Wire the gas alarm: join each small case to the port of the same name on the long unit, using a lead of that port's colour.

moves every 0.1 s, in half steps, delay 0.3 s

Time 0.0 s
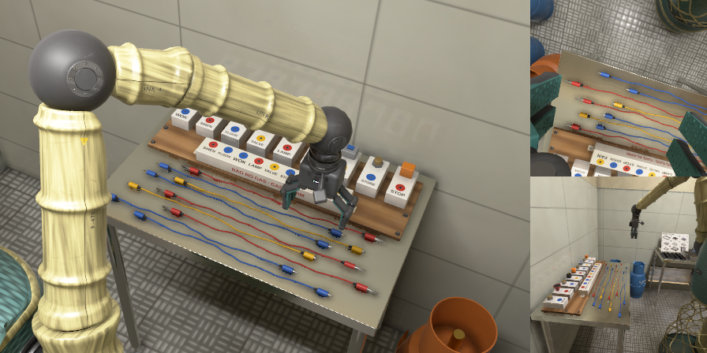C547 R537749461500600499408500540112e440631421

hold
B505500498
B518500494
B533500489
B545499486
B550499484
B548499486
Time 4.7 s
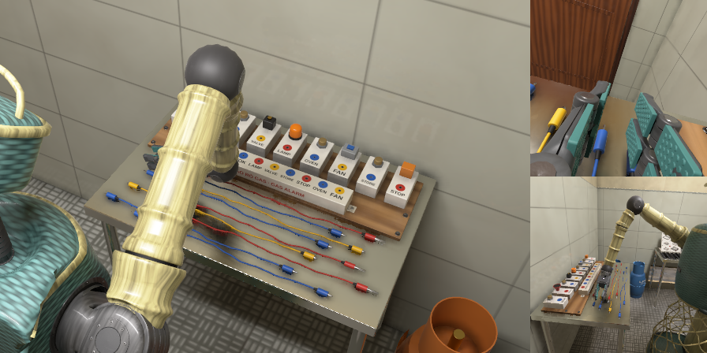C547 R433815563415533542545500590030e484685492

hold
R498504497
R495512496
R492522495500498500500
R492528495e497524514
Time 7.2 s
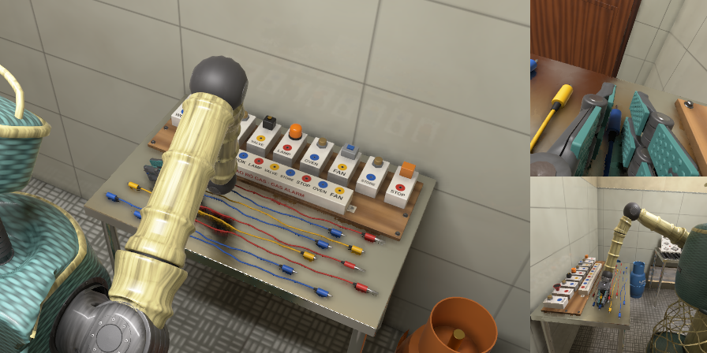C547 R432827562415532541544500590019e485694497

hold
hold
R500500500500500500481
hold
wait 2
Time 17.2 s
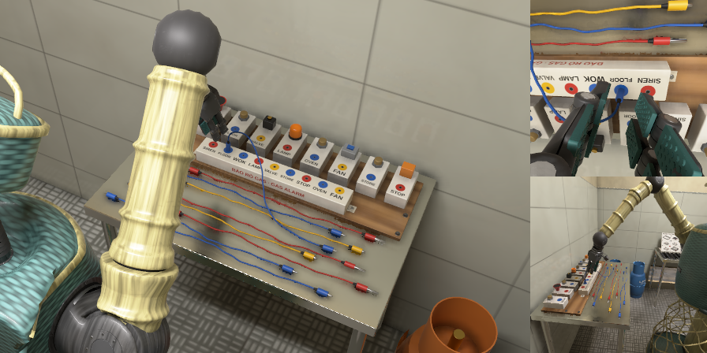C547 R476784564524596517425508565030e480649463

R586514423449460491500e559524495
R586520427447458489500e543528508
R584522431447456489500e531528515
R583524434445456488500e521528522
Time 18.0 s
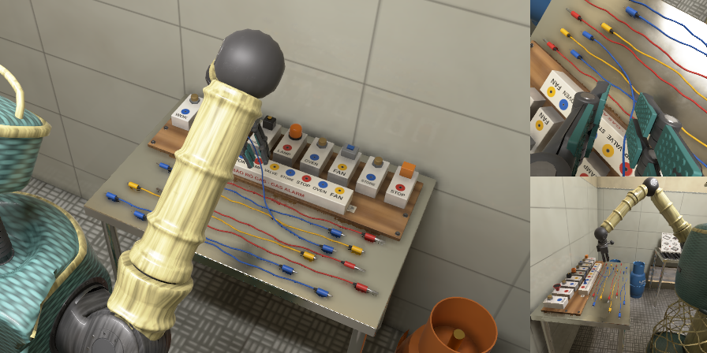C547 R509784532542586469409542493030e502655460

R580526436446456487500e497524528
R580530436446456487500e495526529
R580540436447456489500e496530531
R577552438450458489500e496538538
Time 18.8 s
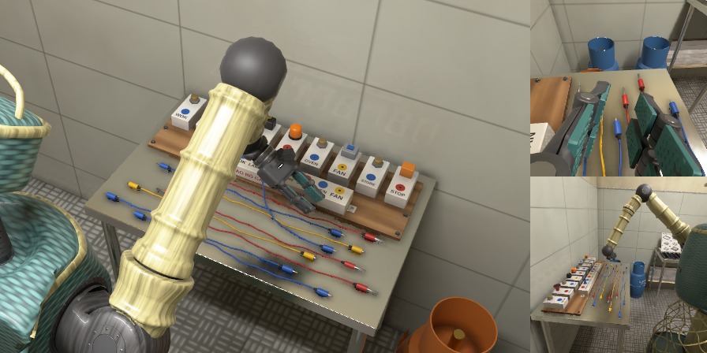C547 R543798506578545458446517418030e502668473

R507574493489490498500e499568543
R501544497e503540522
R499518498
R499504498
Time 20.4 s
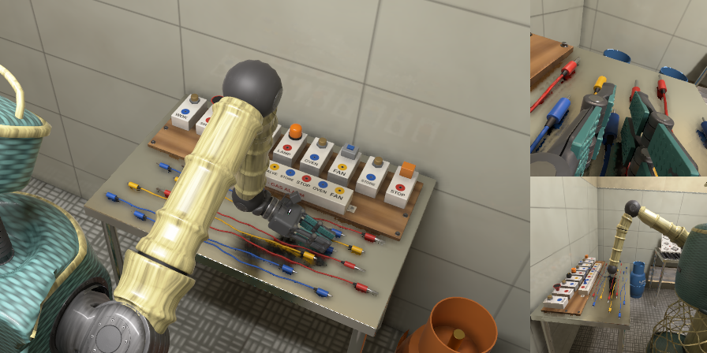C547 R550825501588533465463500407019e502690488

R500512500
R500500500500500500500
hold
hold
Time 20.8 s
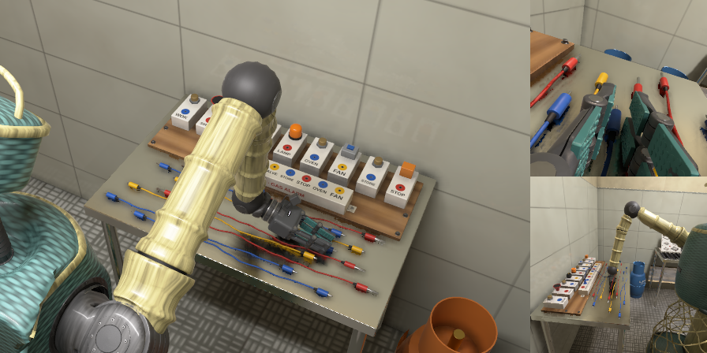C547 R550827501588532465463500407019e501692489

hold
hold
hold
R500500500500500500481
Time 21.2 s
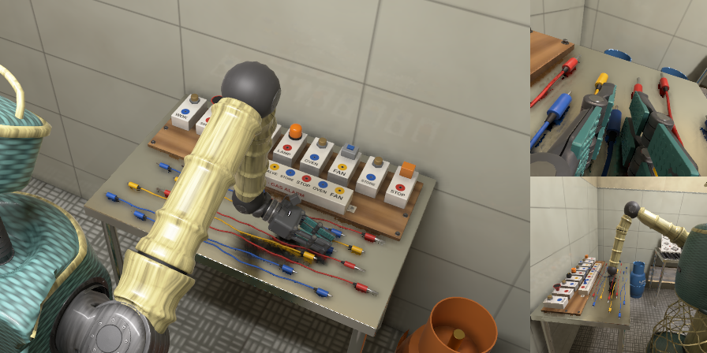C547 R551827501588532465463500407019e501691489

hold
hold
hold
R497492502
R492478503
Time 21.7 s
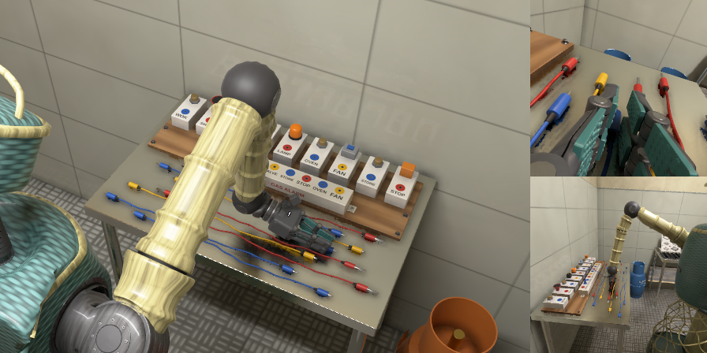C547 R551827501588532465463500407012e501691489

R486452504506502501500e491456479
R477422508511510502500e494430461
R465402516520520501500e492416451
R451398527530530502500e493418445
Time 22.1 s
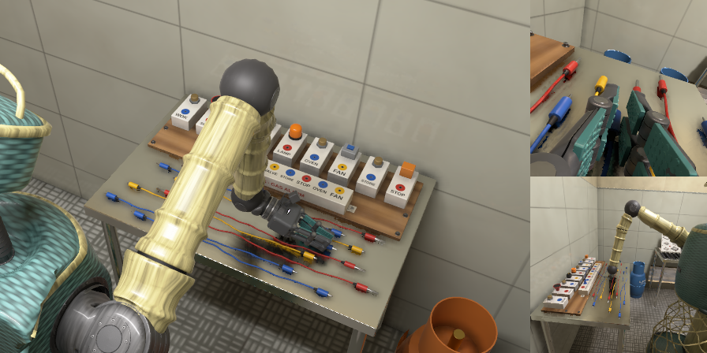C547 R549822502588533465463501407012e500687487

R440406539537536502500e493428449
R433420548543540503500e493442457
R428434551545544504500e494456466
R424448556548546504500e494466473
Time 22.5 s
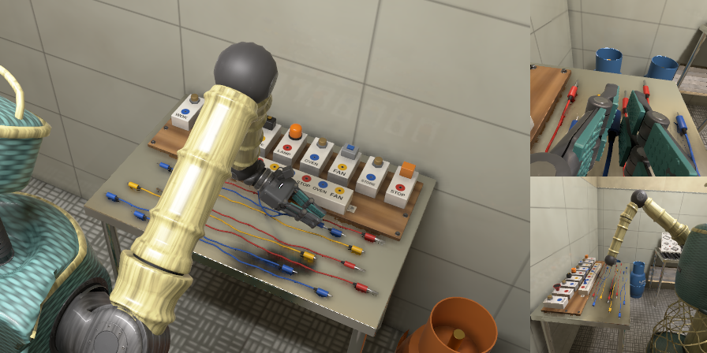C547 R539801508580543457446519418012e498670476

R424458559550546503500e493472478
R424464559550546503500e492478481
R426470562550546503500e491480482
R429474567553546504500e491482487
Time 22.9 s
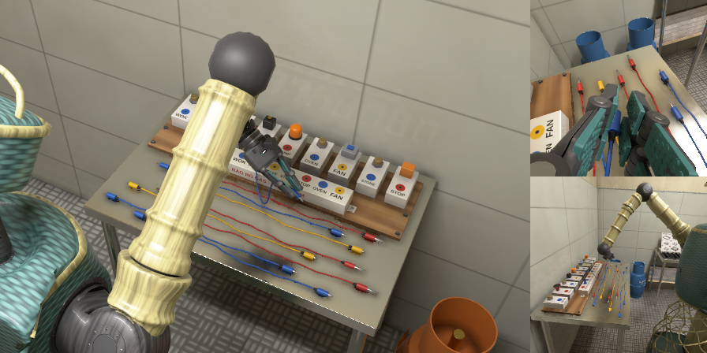C547 R524789519563561452423541450012e497661470

R434478571553548504500e491484489
R439482578551548505500e488488493
R443488585551546505500e487494499
R447490591553546504500e483494504
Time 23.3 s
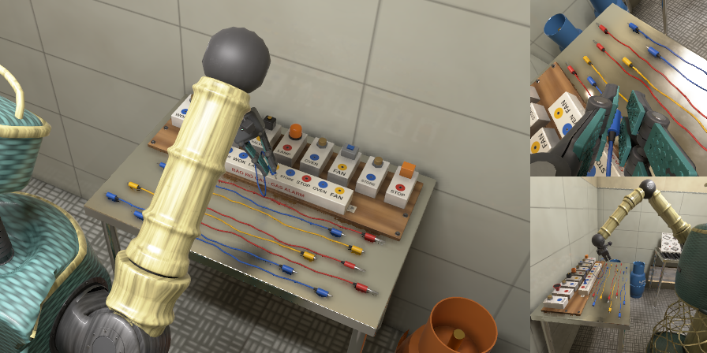C547 R507783535544581461413549502012e494657467

R454492594553544504500e478496507
R457494599551544505500e475502514
R460498604548544504500e468508521
R463500612547542503500e461512528
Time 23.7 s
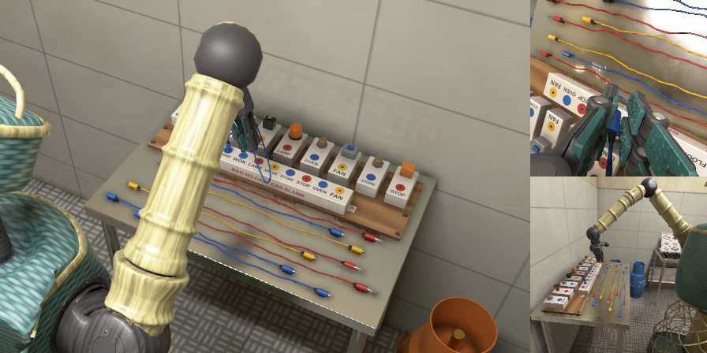C547 R497781552533592479418540542012e490656468

R464504617547540503500
R465512618544536502500
R469532613537530502500
R472566600527522501500e459564565
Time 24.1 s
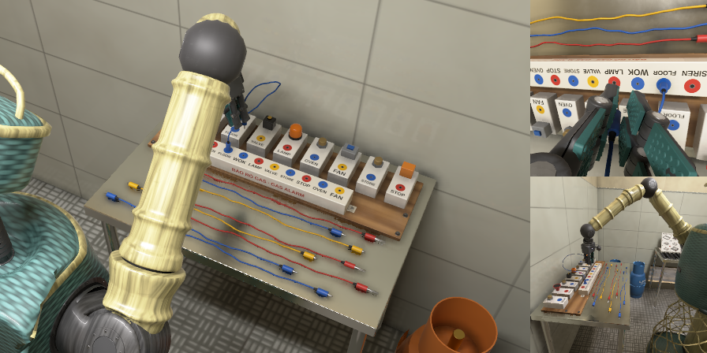C547 R489781575528596501436518575012e482659474

R481594577517514501500e471574566
R490608547e482572557
R495596522e488558541
R497568507e493540526
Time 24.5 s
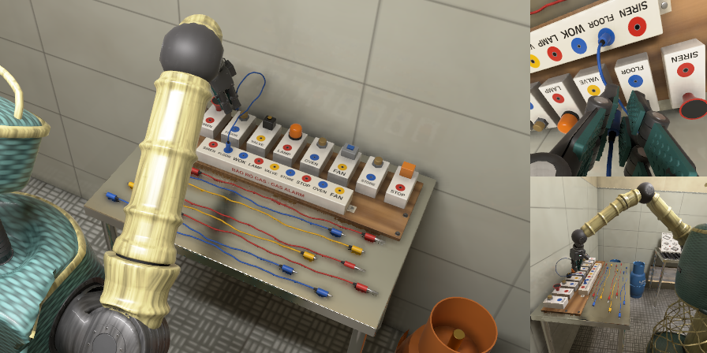C547 R483796597528595515451501587012e473671487

R498536501
R499516498
hold
hold
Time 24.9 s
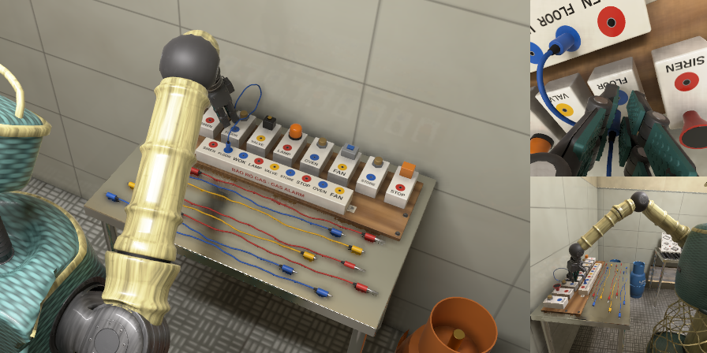C547 R483808599528595516451500587012e471680493

R500506500503500501500
R502510499
R502514499503500501500
R500514500
R498510501
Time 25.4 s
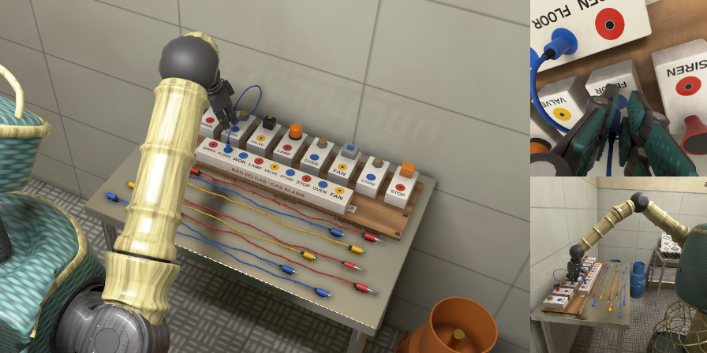C547 R483810599528595517451499587012e471681493

hold
hold
R501516497
R501528497
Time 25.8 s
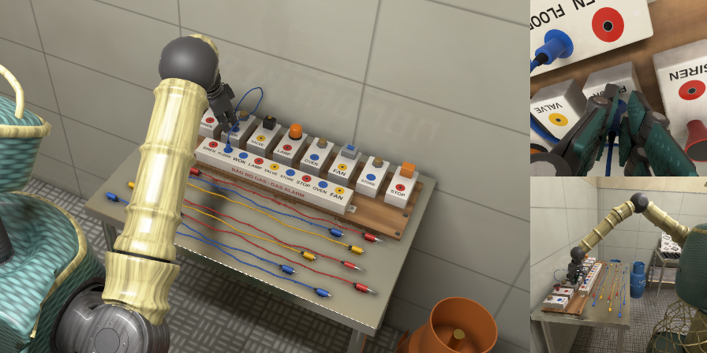C547 R483812599528594518451498587012e471682494

R501532497
R502532496
hold
R501530497
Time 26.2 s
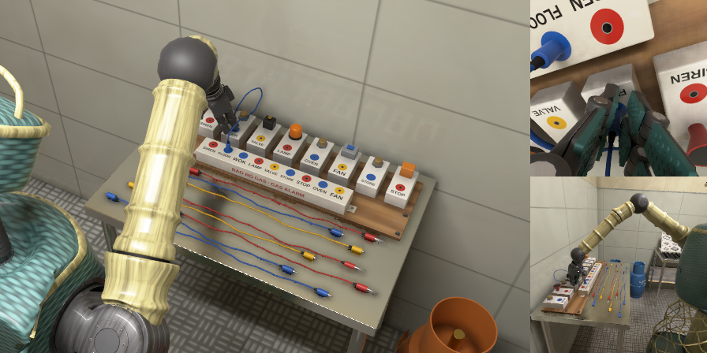C547 R483813598528594519451497587012e469682495

R499514498
R499500498
R499498498
R499498498
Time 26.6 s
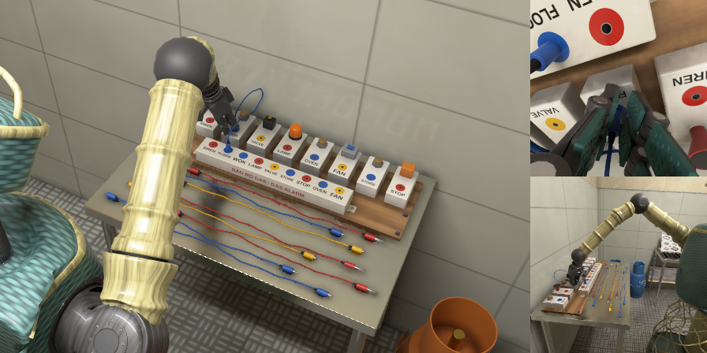C547 R483814599529594519451498587013e469683495

hold
hold
R500498500500500500500
hold
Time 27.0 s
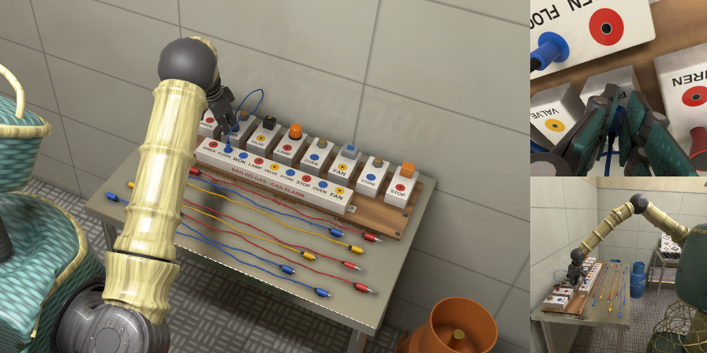C547 R483814599528594518451498587013e470683495

hold
hold
R499500498500500500510
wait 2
R500498500
R497494499
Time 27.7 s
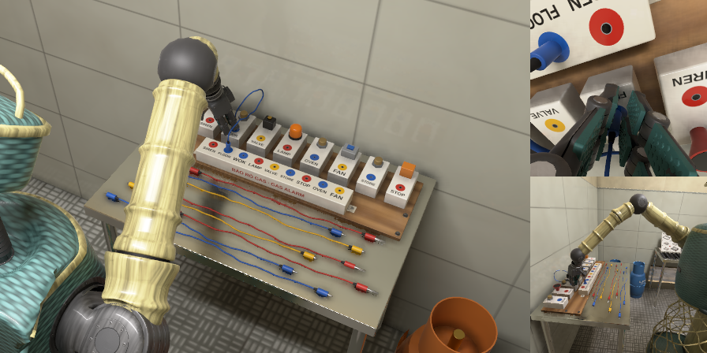C547 R483814598528594518451498587023e470683495

R493478497
R487456492500500500507
R479426485
R471402481499502503500e502438458
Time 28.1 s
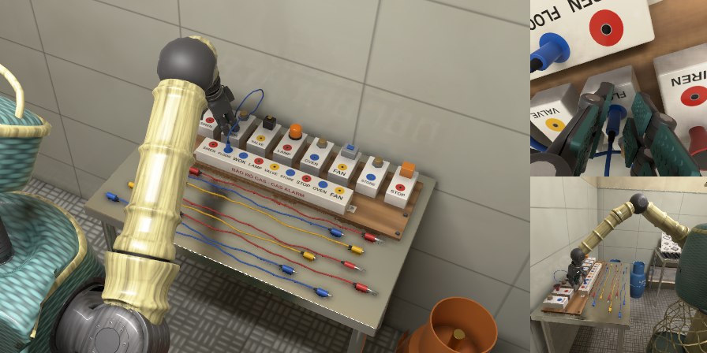C547 R482812598528594518451498587023e470682494

R466386477499504510500
R464390466497508521500
R453404450497514535500
R445428433497520547500
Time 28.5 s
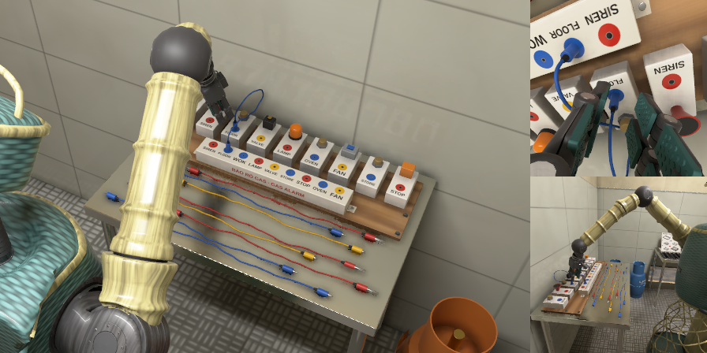C547 R476790594524596517453496588030e470669486

R443458423497524554500e613470431
R445486419496526560500e629492435
R449504418495528563500e642514439
R452516419496528564500
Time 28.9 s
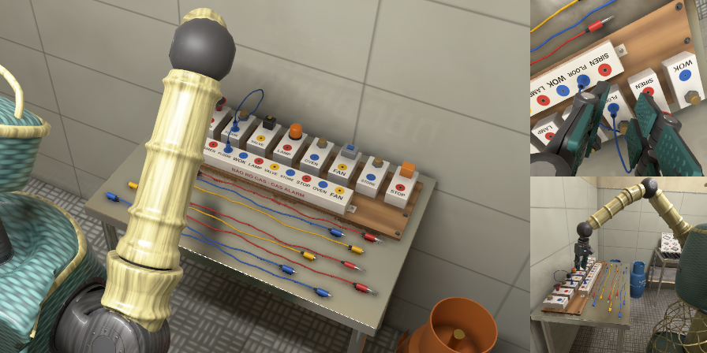C547 R466777581498599515467485593030e486658471

R457524418498528566500
R460532421498528566500
R465540425496526564500
R469552430495526563500
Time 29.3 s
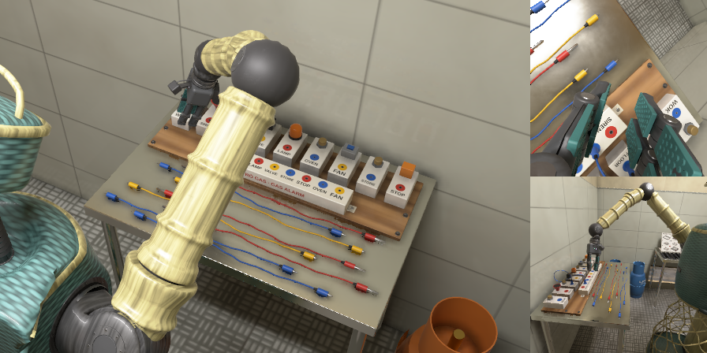C547 R455780564458589518495478598030e515663458

R476564441497524557500e636650459
R483574452499522553500e614658466
R489580464499520546500e592658473
R494580476497518540500e573654476
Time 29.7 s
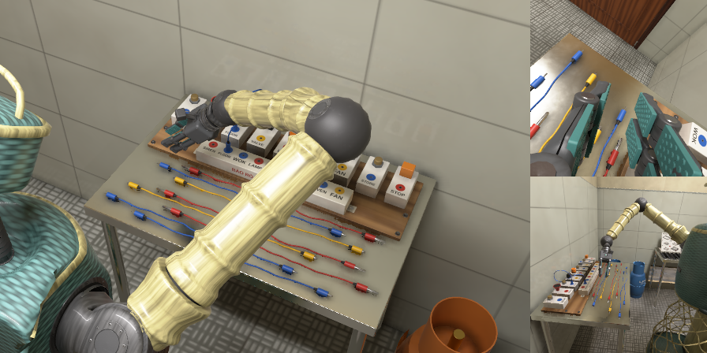C547 R449790550428564527523485596030e546688448

R497582481498514534500e558654479
R499592484500514529500e545650481
R501596490499512524500e528630489
R501576494
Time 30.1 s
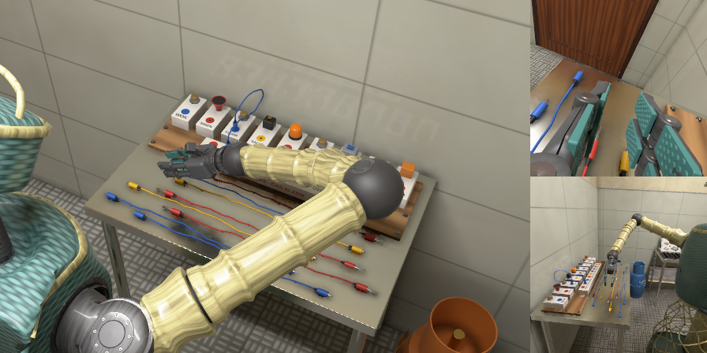C547 R447806544417542537538495592030e562719444

R499546498
R498520501
hold
R500500500
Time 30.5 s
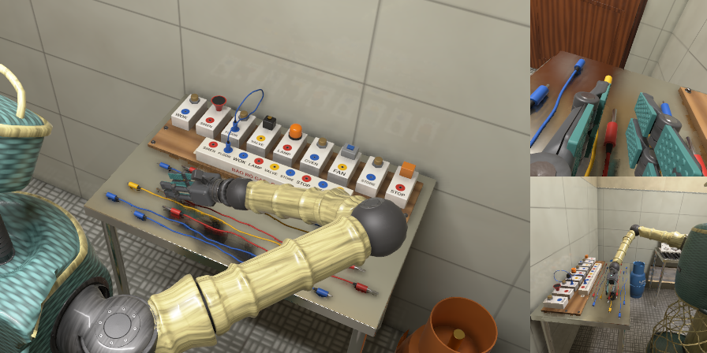C547 R447821542415533541543500590030e565738443

hold
R498500501500500500489
R497504502
R496508505500498500500
R496510505
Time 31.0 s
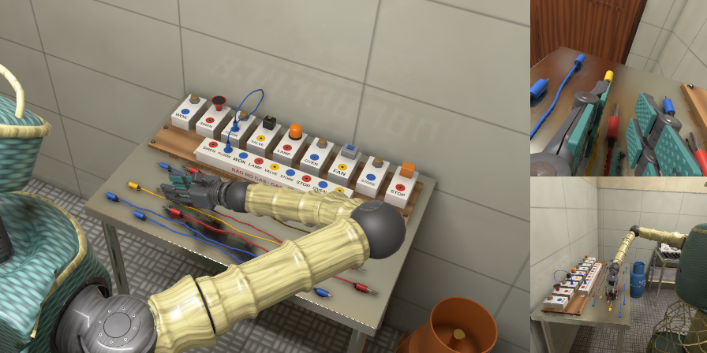C547 R447822542415533541543500590029e565739443

R498510504500498500500
R500510500
R500512500
R500512500
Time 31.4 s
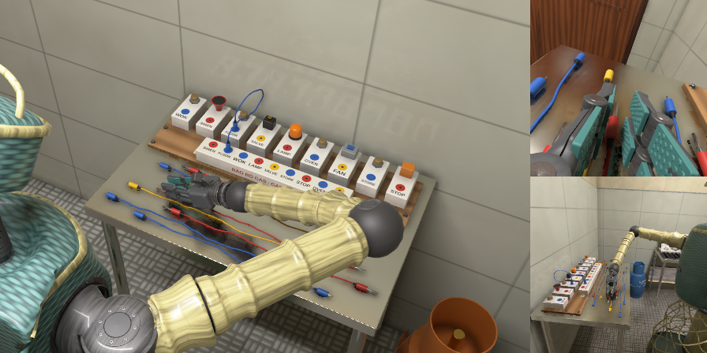C547 R446824543414533540542500591019e564740445

R500500500
hold
hold
hold
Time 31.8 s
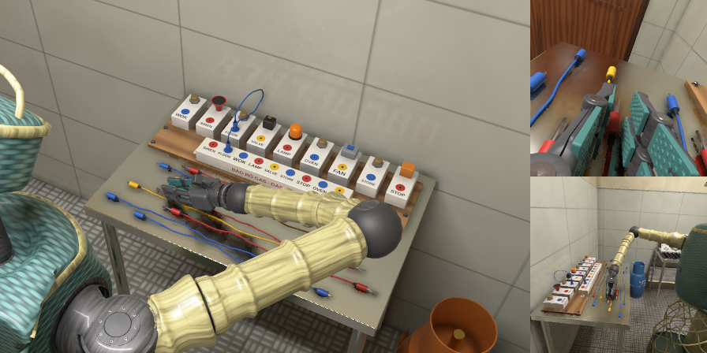C547 R446825543414532540542500591019e564741445

hold
hold
hold
R500500500500500500481
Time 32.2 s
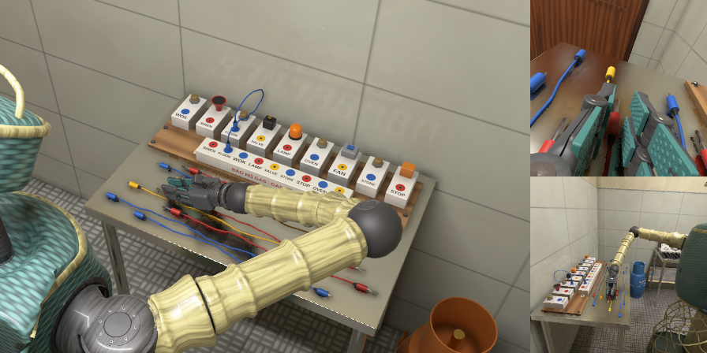C547 R446825543414532540542500591019e564741445

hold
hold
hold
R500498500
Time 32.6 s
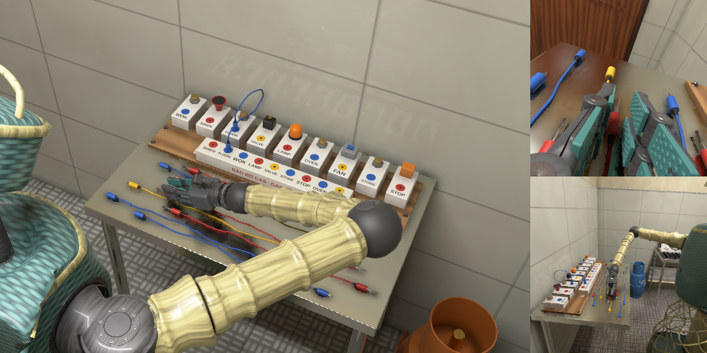C547 R446825543414532540542500591013e564741445

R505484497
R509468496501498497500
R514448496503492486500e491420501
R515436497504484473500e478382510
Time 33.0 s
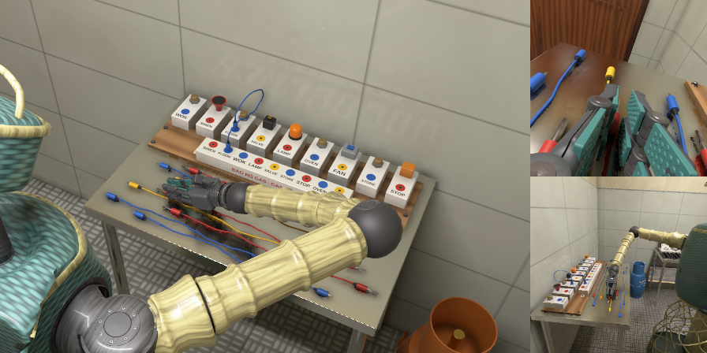C547 R447825543414532540542500591012e564740444

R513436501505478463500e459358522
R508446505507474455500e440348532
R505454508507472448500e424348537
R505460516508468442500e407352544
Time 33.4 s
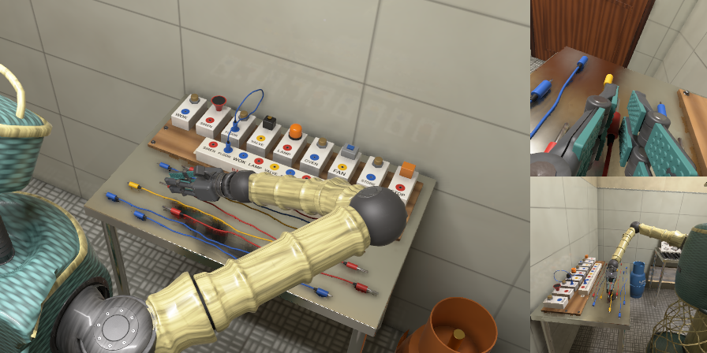C547 R450814542416542534534493594014e561719445

R508464523509464437500e387352550
R507472529511464433500e376370552
R506478534512462430500e377394549
R507488536510462431500e382420550
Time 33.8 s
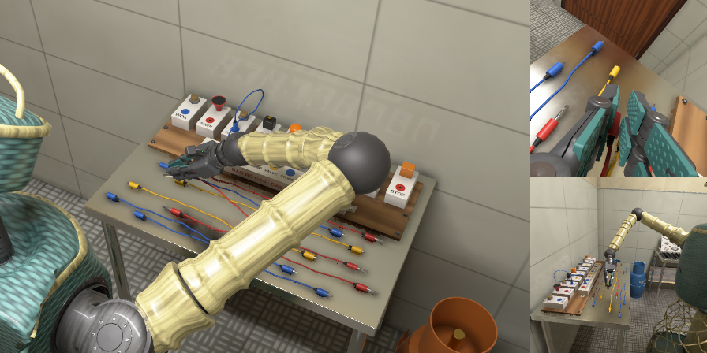C547 R452804545435573519503477597012e543689454

R511492538511464433500e372426550
R513498539511464433500e370436549
R515500541511464433500e364446548
R522506548511466436500e354456550
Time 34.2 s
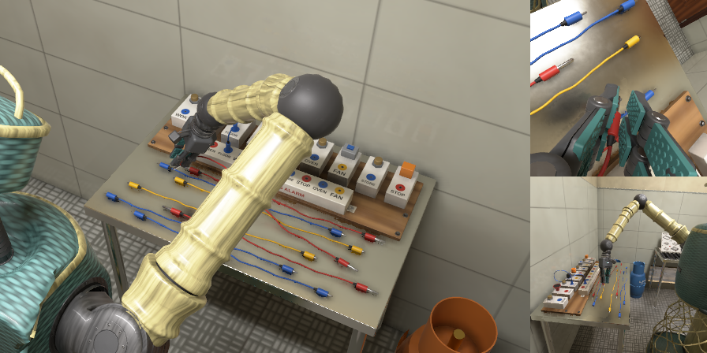C547 R454801552467593513469476592012e518670463

R528512554512466437500e341466549
R534514566509472451500
R540512584506486472500
R542510580502496489500e495542537
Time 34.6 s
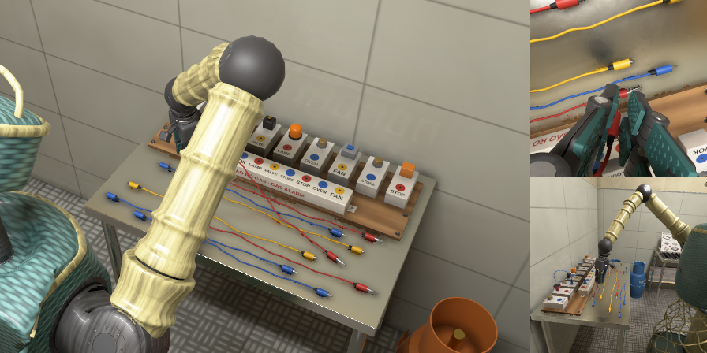C547 R458802561508598518438490578012e490662473

R533512558
R515506531
R500500512
R497498502
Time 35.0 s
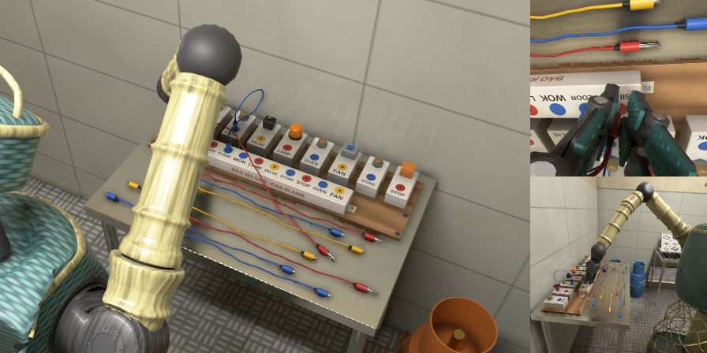C547 R467805577523595522430500572012e485668481

hold
hold
hold
hold
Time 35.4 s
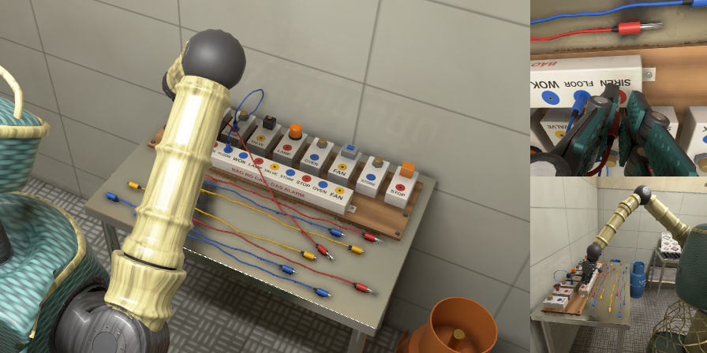C547 R467805579523595523430500572012e484669482

hold
hold
R497506499508500487500
R497510499516500477500
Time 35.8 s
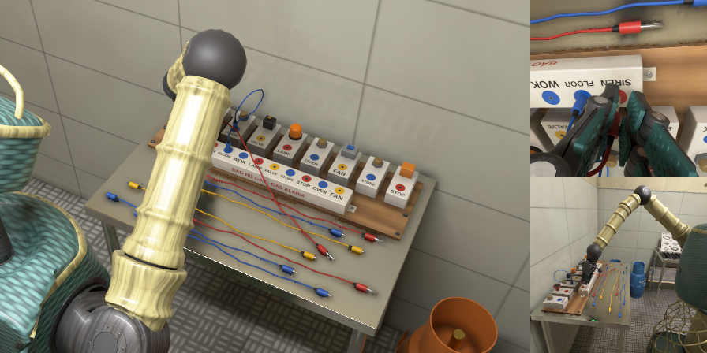C547 R467805579523595523430500572012e484669482

R494506499512498482500
R497504499
R507510500502500499500
R504514499
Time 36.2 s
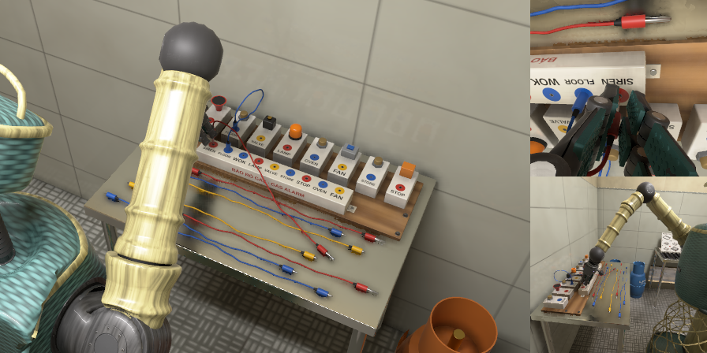C547 R467807579532590530430502571012e470666483

R496508501
hold
hold
hold
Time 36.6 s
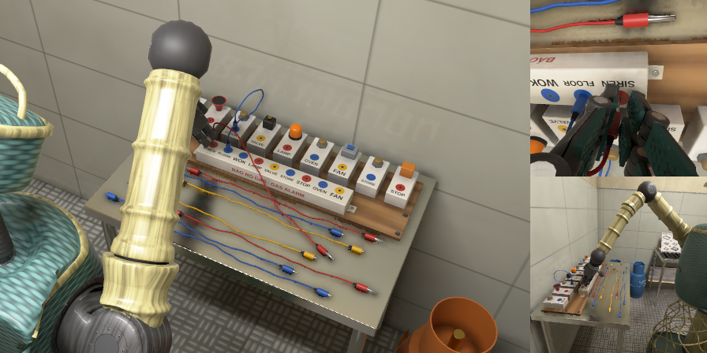C547 R467809579533589530430502571012e468666484

hold
R500508500485500514500e569522503
R500516500472500527500e623548506
R506524501478500524500e598548508
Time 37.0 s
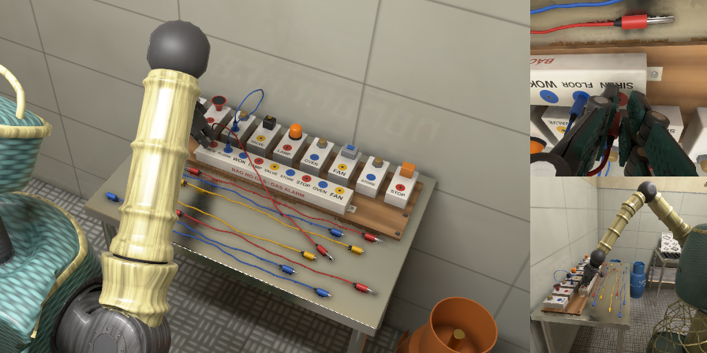C547 R467809579533589530430502571012e468666484

R503530498
R497528495
R498534497
R502532496
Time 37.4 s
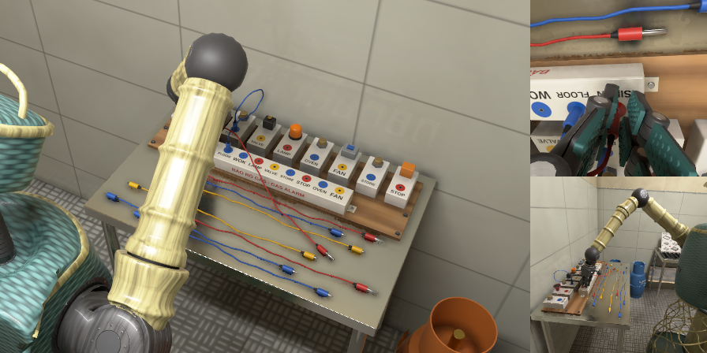C547 R468812579520596519430501571012e484673485

R502530496
hold
R499520496
R501510497
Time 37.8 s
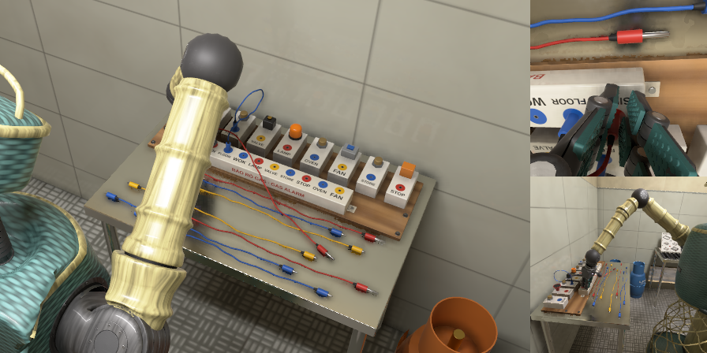C547 R468814579521596520429501571012e482674486

R499498498
R499496498
hold
hold
